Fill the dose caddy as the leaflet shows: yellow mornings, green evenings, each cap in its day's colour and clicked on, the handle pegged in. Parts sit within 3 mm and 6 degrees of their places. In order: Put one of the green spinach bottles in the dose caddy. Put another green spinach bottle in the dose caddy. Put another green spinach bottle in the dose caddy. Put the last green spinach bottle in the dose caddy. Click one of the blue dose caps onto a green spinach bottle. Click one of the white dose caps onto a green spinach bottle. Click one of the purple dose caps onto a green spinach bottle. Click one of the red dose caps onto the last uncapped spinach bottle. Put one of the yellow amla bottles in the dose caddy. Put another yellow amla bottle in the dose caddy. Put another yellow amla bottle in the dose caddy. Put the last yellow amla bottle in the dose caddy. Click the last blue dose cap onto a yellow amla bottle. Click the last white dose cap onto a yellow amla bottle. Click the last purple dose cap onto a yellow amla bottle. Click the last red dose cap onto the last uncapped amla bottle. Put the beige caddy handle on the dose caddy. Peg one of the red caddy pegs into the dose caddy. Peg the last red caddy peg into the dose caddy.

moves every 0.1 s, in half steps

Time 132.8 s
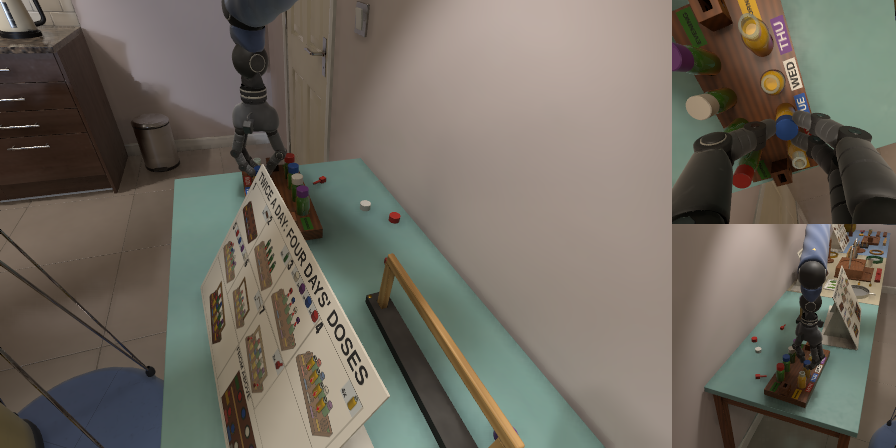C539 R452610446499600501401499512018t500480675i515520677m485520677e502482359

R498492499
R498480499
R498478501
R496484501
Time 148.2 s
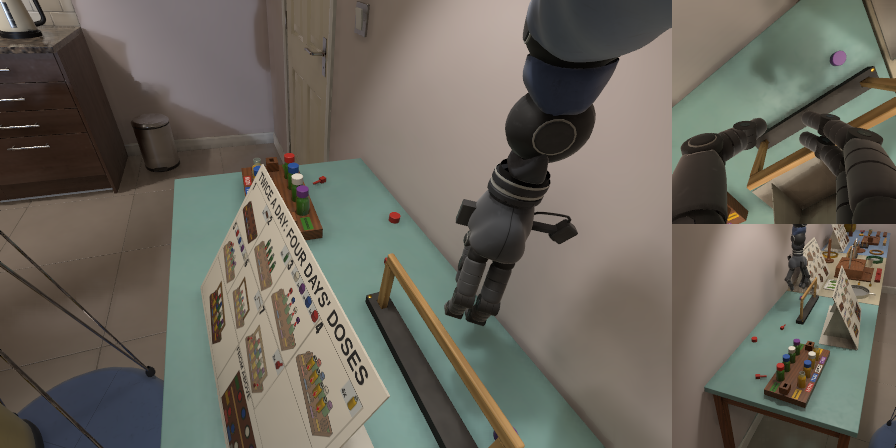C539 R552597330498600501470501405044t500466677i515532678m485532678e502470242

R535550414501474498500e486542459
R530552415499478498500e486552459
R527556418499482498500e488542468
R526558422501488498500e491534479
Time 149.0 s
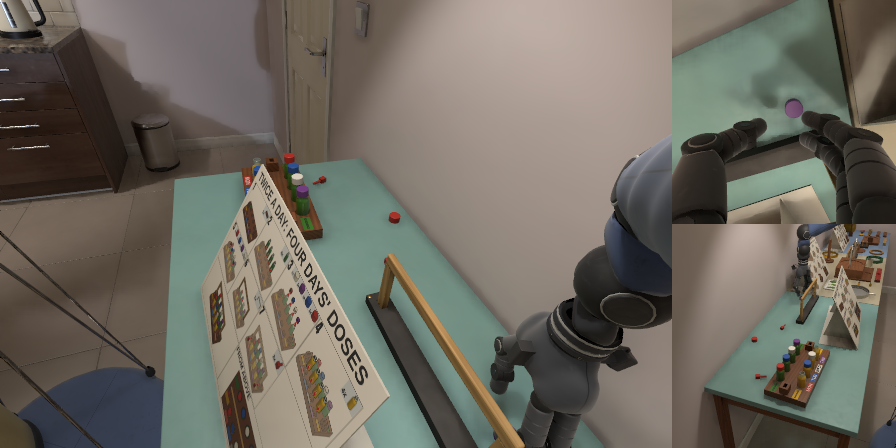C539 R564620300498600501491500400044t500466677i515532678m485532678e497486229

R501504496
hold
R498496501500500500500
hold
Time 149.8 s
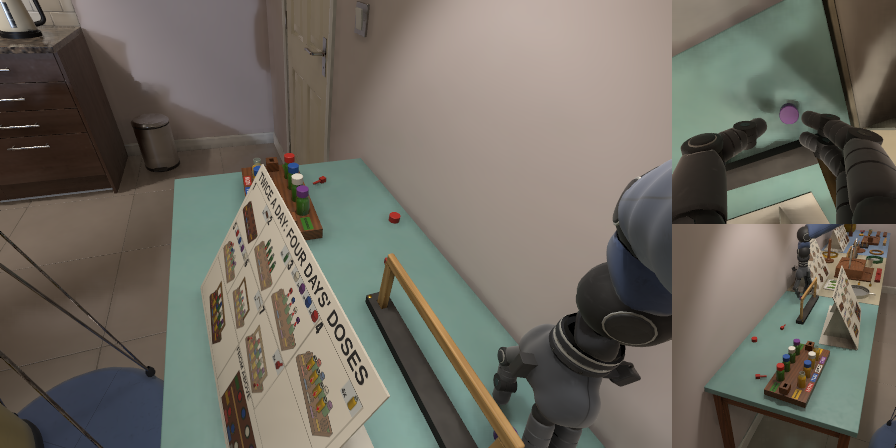C539 R566624298498600501486501401044t500466677i515532678m485532678e497487230

R504528491500512500500
R502522494
R499516498
R498508499
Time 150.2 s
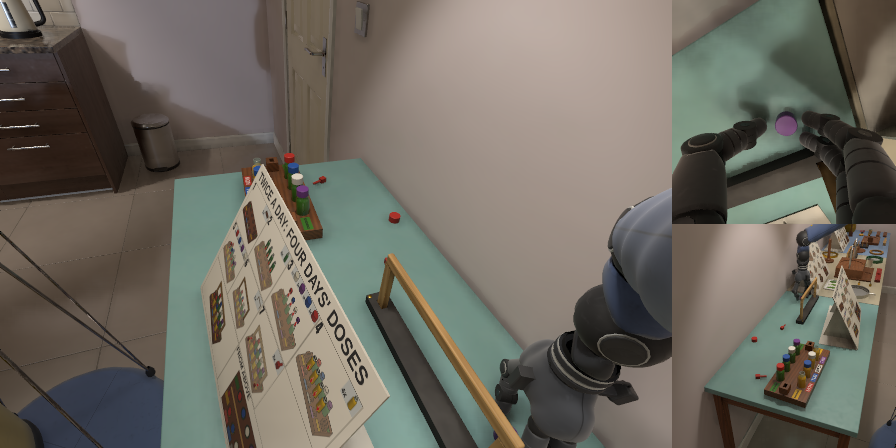C539 R567630297498600501481500402044t500466677i515532678m485532678e498489231

hold
hold
hold
R498500499t500509500i500491500m500492501
R498504499t500513500i500487500m500489501
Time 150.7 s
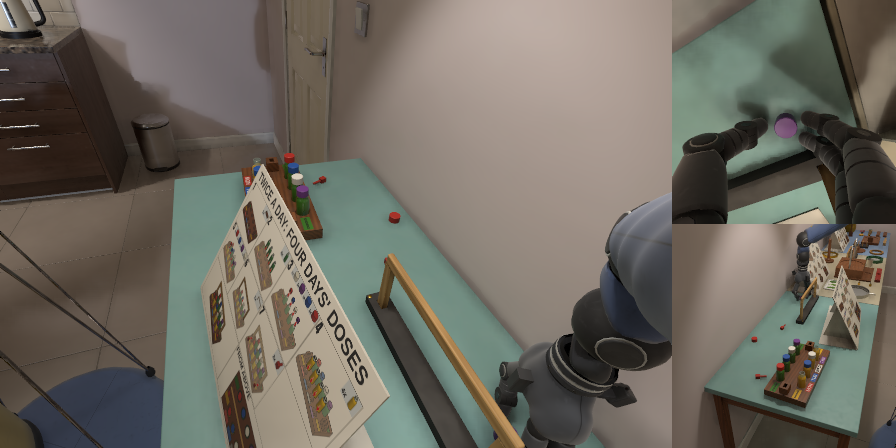C539 R567631297498600501481500402037t500470677i515530678m485529678e498490232

Rt500513500i500487500m500488500
Rt500503499i500497499m500497499
R498502501500500500500t500510496i500492497m500492497
Rt500517493i500486495m500487495
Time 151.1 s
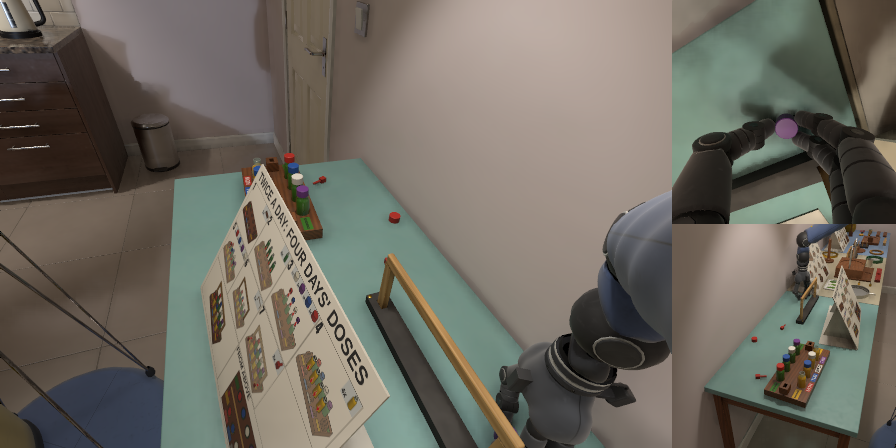C539 R567631297499600500481500402021t500478676i515523677m485521677e498490232

Rt500521492i500483495m500484495
Rt500519492i500483495m500485495
R495496503
R493480513
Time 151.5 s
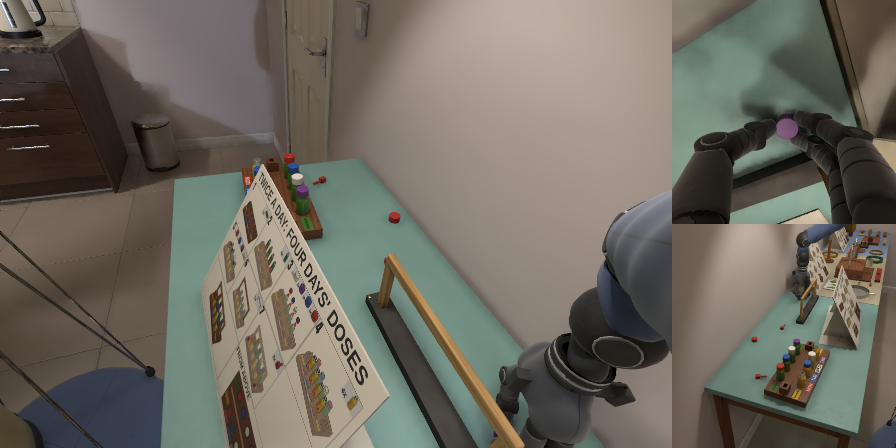C539 R567631297499600500481500402019t500480675i515522678m485520677e498490232

R489458528
R481436549
R474422568500502500500e510472519
R468418576
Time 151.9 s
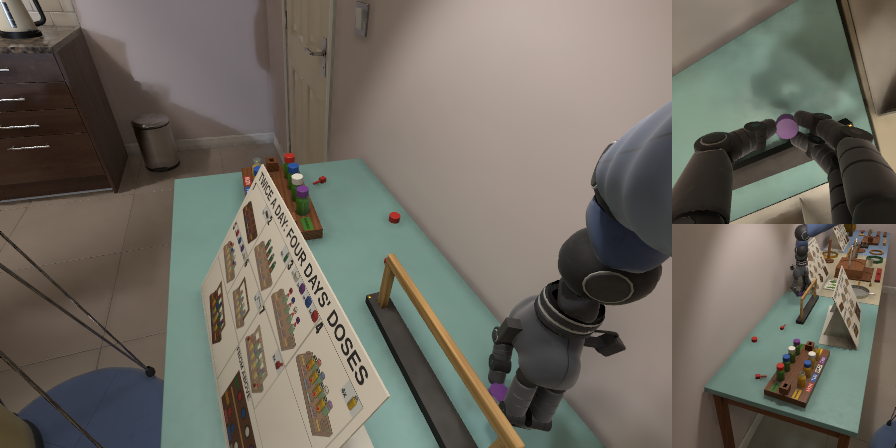C539 R563618309499600501480501402019t500480676i515522678m485520677e499485233

R467422578500504500500
R465426580500504500500
R462428581499506502500
R456434582499506502500e518476542
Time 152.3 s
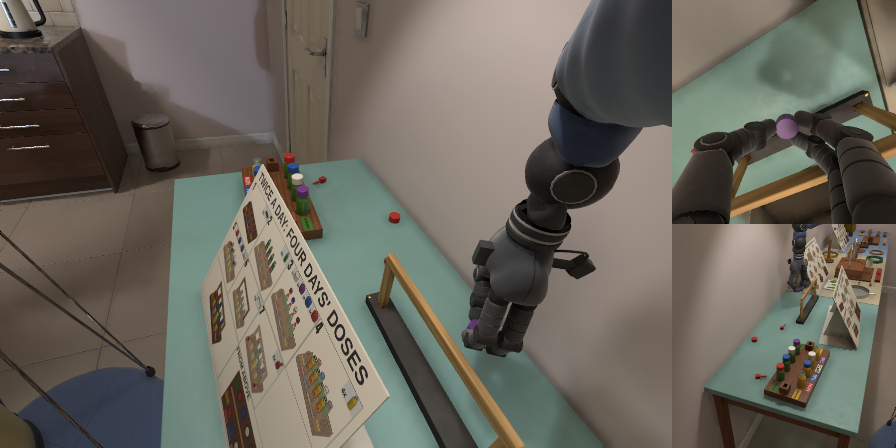C539 R555602326499600501476501403019t500480676i515522678m485520677e501480237

R452438583499506502500e518474544
R445442583499506502500e516476541
R438450581499506502500e517482546
R430460579500508500500e517484548
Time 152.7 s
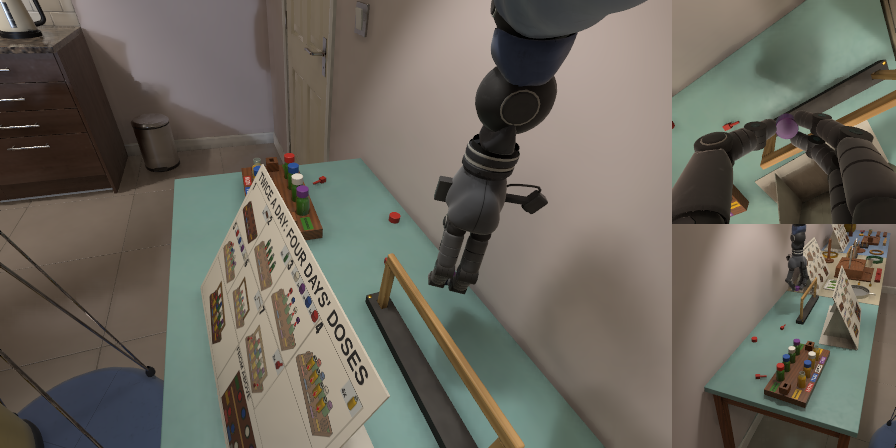C539 R544591344499600501472500404019t500480676i515522678m485520677e504474246

R424470579500508500500
R420478576499506502500e516478552
R417486574499506502500e515466555
R415490573500506500500e514474557
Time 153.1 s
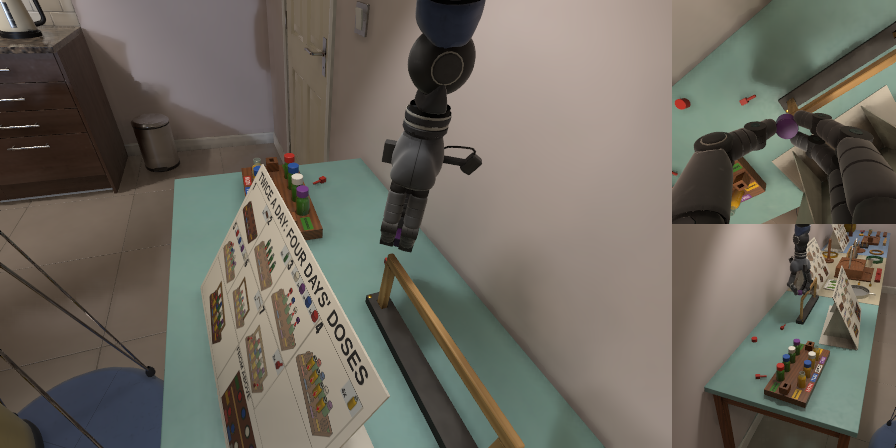C539 R526588360500600500467500406019t500480676i515522678m485520677e507469257

R411496572500506500500e516490560
R411500572501506502500e516500560
R414502571501508502500e515502562
R414504571500508500500e515504570
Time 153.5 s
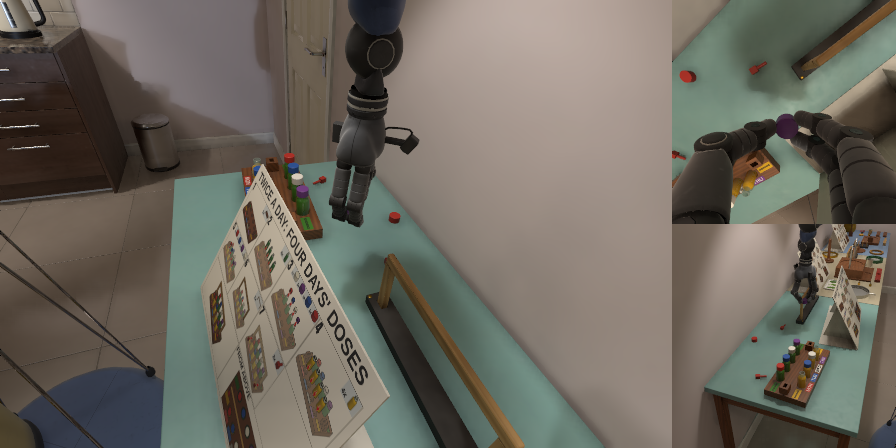C539 R508588375499600500462500408019t500480676i515522678m485520677e510466271

R413506573500506500500e514502574
R413508573499506502500
R413510573499506502500
R413510573502506501500
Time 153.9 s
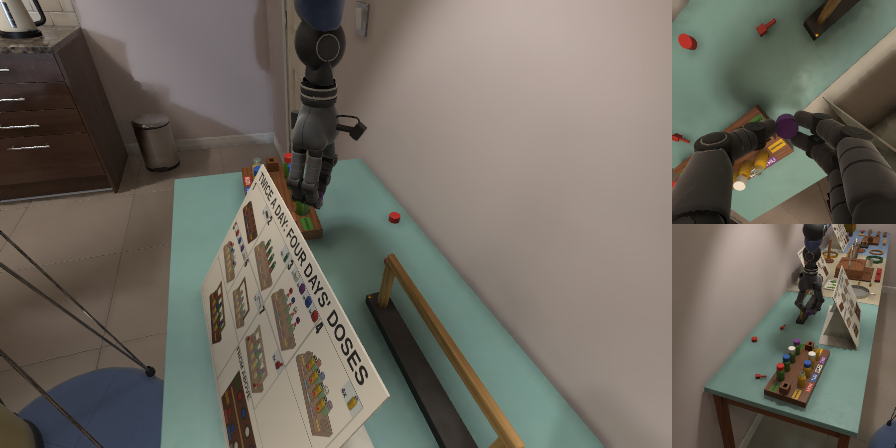C539 R492590389499600500458499409019t500480676i515522678m485520677e513467290

R415512573502506501500e504510588
R417514574502506501500e500508595
R417516574500504500500
R417520572500504500500
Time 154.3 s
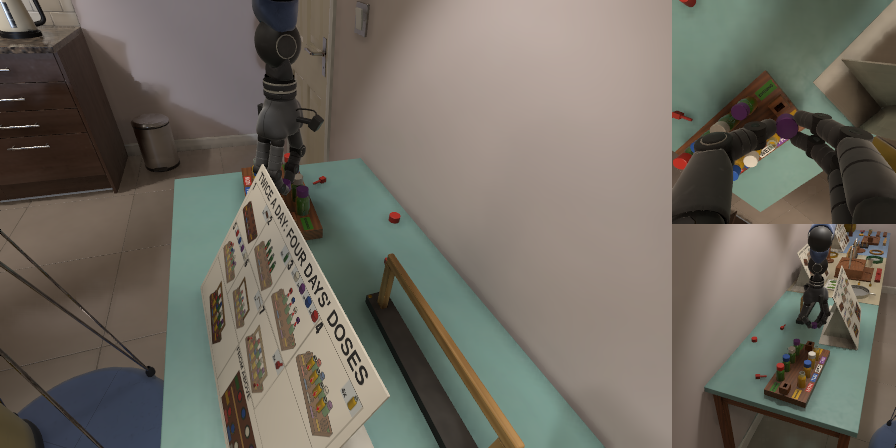C539 R471595407499600500454500411019t500480676i515522678m485520677e513468312

R422526569
R435530560e490526580
R449534545e490526563
R471528525
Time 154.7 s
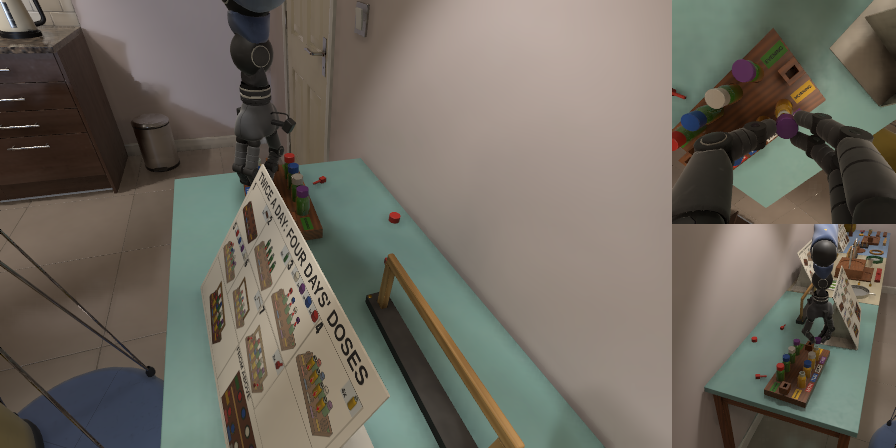C539 R459602418499600500453499412019t500480676i515522678m485519677e510473331

R485518511
R495508503
R498502501t500517493i500483494
R498500501
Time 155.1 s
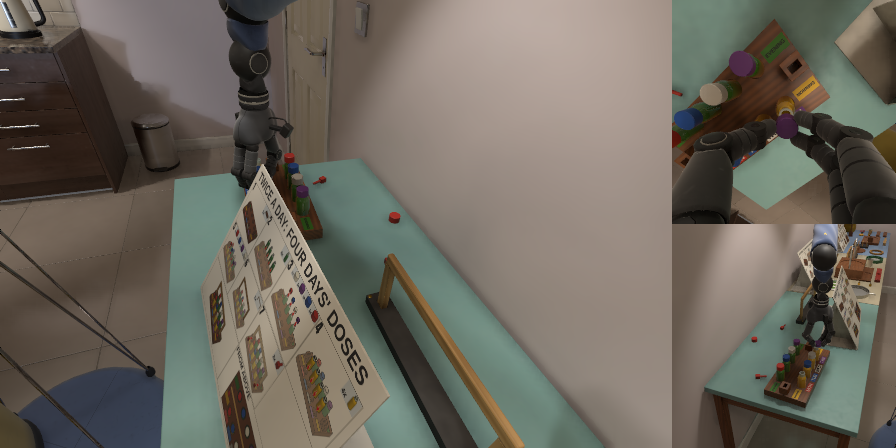C539 R458604419499600500453500412019t500480676i515522678m485519677e510476334

R496500501
hold
hold
hold
R505502497
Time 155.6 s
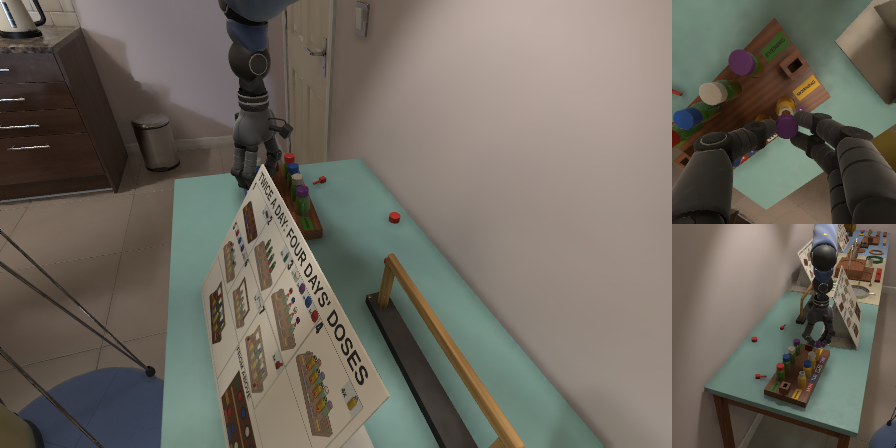C539 R458604419499600501453500412019t500480676i515522678m485519677e510476334

R512504495
R510504494
R502504499
R498510499
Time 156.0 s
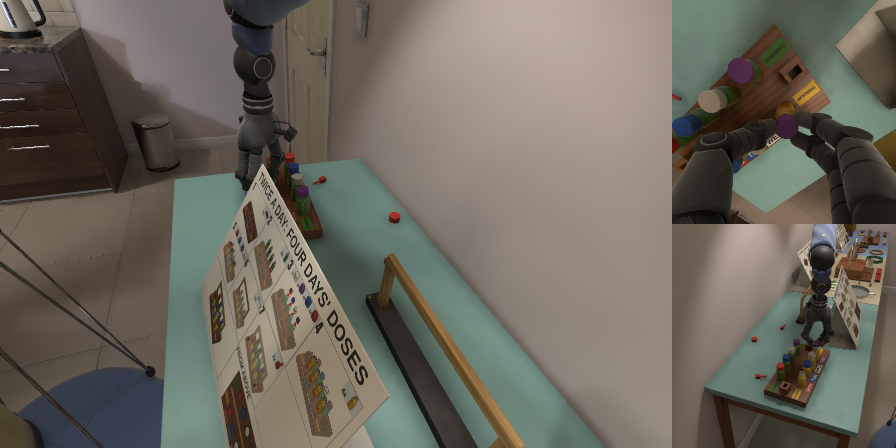C539 R460606418499600501453500412019t500480676i515522678m485519677e511477332

R496512501
R496508501
hold
R498498499
